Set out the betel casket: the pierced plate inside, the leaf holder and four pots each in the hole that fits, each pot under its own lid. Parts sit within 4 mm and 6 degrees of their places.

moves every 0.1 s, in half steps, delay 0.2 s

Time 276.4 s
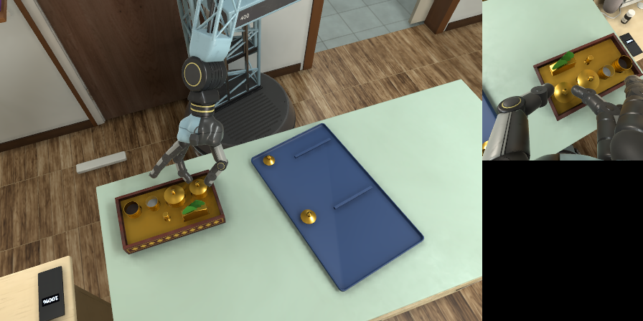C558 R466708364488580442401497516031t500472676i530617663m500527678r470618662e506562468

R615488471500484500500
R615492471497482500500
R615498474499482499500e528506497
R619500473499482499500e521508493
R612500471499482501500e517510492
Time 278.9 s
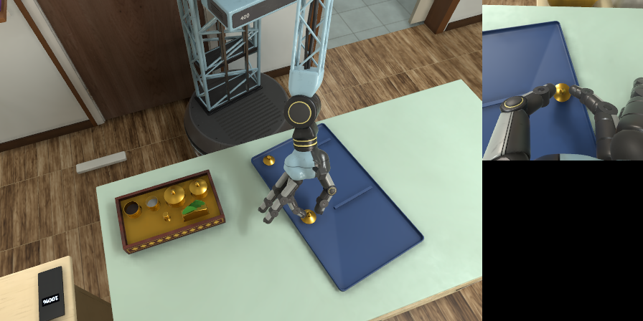C558 R540724346510579439402496478022t500476676i530624657m500522678r470625657e538578461

R497508500t500506499i500495504m500492498r500497503e501506496
R501502501500498500500t500500501i500502499m500500501r500500499e504504499
Rt500499501i500502499m500503501r500501499e501500501
Rr500502498
hold
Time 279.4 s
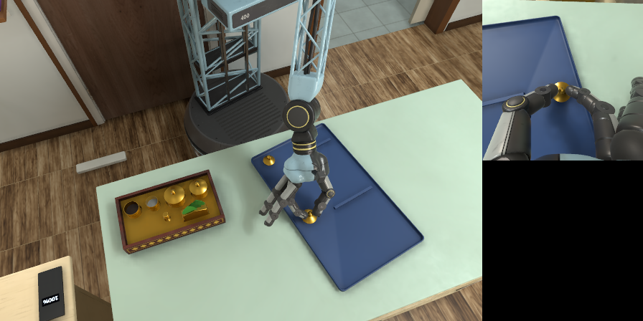C558 R540727346511579439403496478014t500479675i530623658m500517677r470623659e540581460

R500500500t500504500m500496500
Rt500505500
Rt500505500
Rt500505500m500495500
Rt500505500
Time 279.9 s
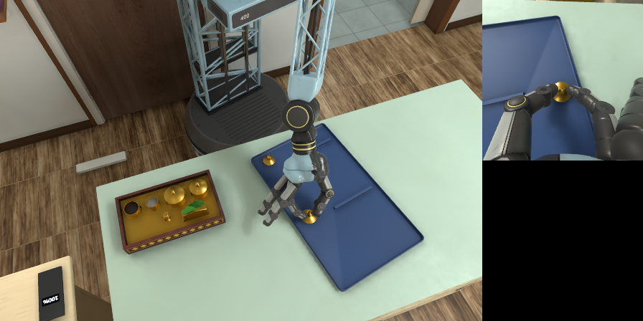C558 R540727346511579440403496478012t500481676i530625657m500517678r470624657e540581460

Rt500502499m500497499
Rt500506497i500497503m500491496r500495504
Rt500510495i500493506m500484492r500493506
R500486500t500511495i500493506m500483492r500493506
R497464500t500511496i500492506m500483493r500492506
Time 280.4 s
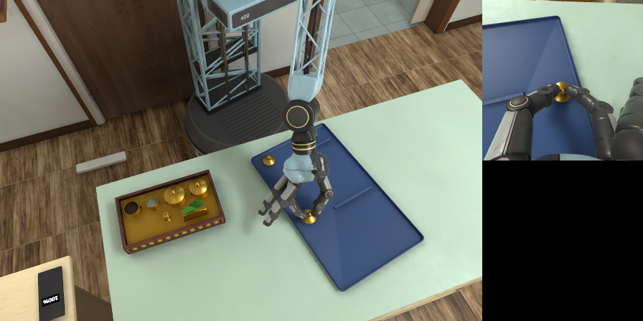C558 R540727346511579440403496478008t500483676i530623658m500515678r470622659e540581460

R492438500i500492506r500492506
R484424501i500492506r500492506
R477416500500502500500i500492505r500492505
R465422501500504500500i500492505r500492505
R456430501501506499500i500493504r500492505
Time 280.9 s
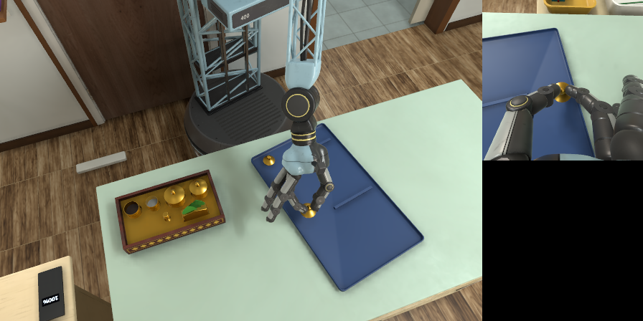C558 R538715346511579439403496478007t500484675i530612668m500515677r470611668e532573463

R443440502501508499500i500493504r500492505
R422446501501510499500
R404456505500512500500i500495503r500497502
R391476504501514501500
R390488502501514501500
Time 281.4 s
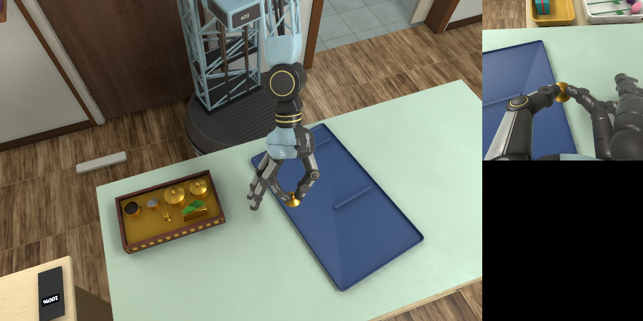C558 R524698346506579439401496485007t500484675i530601674m500515677r470600675e509562469

R387498502501514499500r500501499
R385498503500516500500
R387500505500516500500
R390500502500516500500r500499500
R384500502500518500500r500497501e466502500
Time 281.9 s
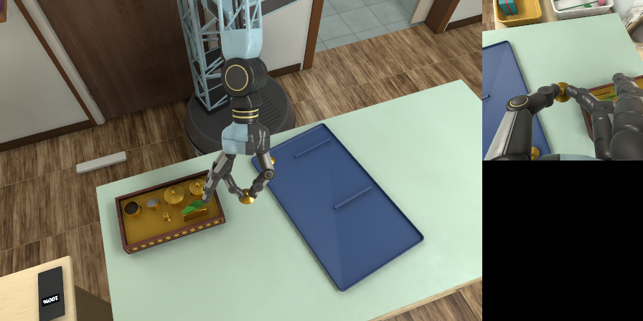C558 R495696347498579439400496498007t500484675i530599675m500515677r470600674e493559471

R387500502500518500500
R391498504500518500500r500496501
R384498502500518500500
R384498502499518501500
R390500502499516501500
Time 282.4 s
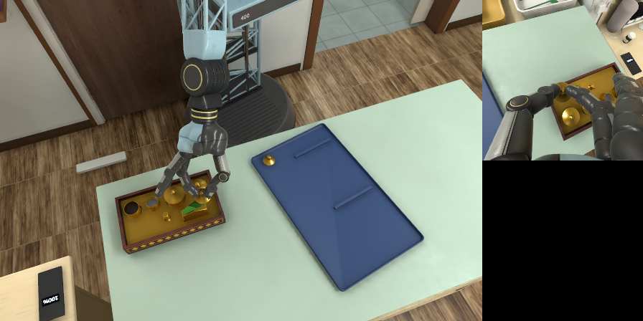C558 R466696348489579440401497513007t500484675i530599675m500515677r470596676e483559472

R390502502500516500500
R384506502500516500500
R385512501500516500500e449518494
R395522502499514501500e460524486
R402540504500512500500e475532472
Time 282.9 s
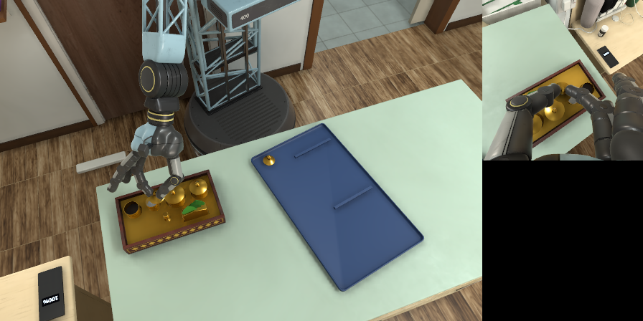C558 R438697349481579442404497527007t500484675i530599675m500515677r470595676e469561472

R419554501500510500500e496536459
R452556500499508501500
R477548500500506503500
R494526500
hold
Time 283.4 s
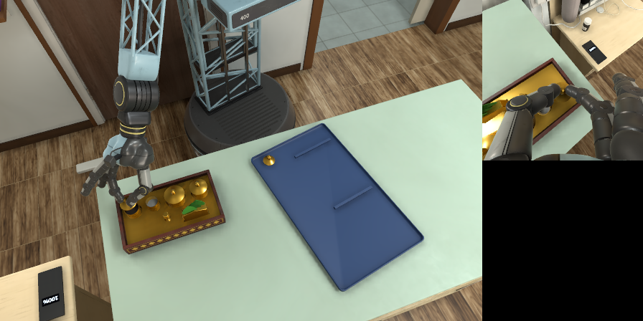C558 R418708349476579444406497535007t500484675i530599675m500515677r470595676e463569465

hold
hold
hold
hold
R503508500
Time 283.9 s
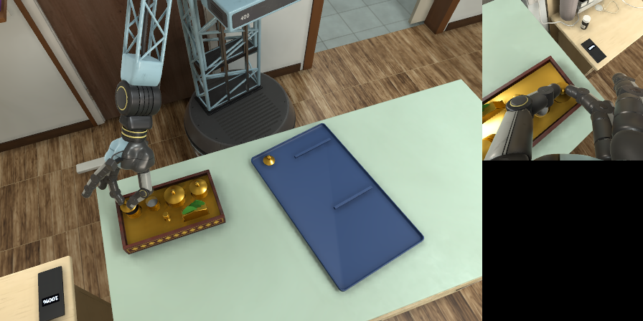C558 R418710349475579444407496536007t500484675i530599675m500515677r470595676e467571461

R506514500
R506518500
R501514501
R499512501
R500510500
R501506499
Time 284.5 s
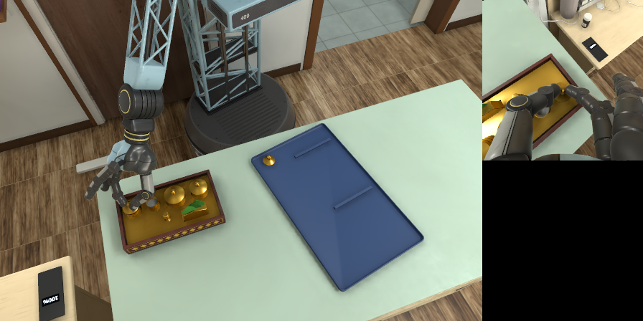C558 R419713349475579444407496536007t500484675i530599675m500515677r470595676e470573459

hold
hold
hold
R500500500t500505498m500491497
R500502500t500501500m500499500
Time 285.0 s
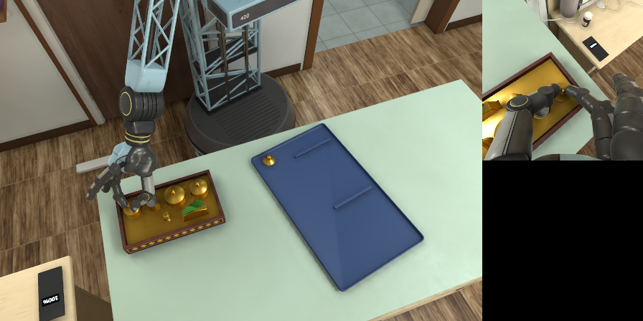C558 R418715349475579444407496536007t500484675i530599675m500515677r470595676e472574457

Rt500499500m500501500
Rt500499500
Rt500499500m500500499
R499500501t500498500i500502499m500501500r500502499
R499494501t500494500i500503498m500505500r500504498
R500488500t500489500i500514491m500510500r500516492
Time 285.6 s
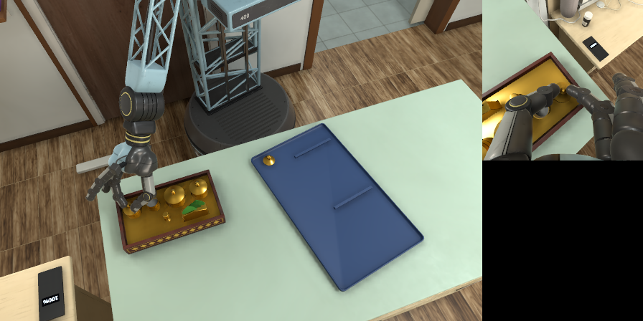C558 R419715349475579444407496536011t500482676i530599675m500517678r470595676e472574457

R500480500t500490500i500515491r500520489
R506472503499498499500i500516489m500506500r500516490
R527466513t500497500i500513490r500515489
R554466526500494500500i500509492r500510492
R585476537500492500500i500507494r500508494
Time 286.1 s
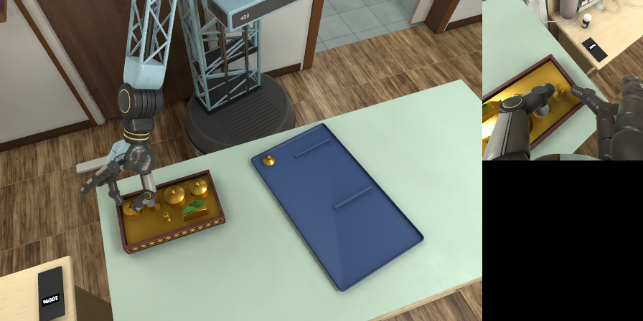C558 R419712349475579444407496536030t500472676i530614666m500526678r470613666e470572460

R597486545501488499500e582464523
R604494549501486499500e583468525
R606498550503486500500e579472526
R609500550503484500500e580476527
R609502550503484500500e572478530
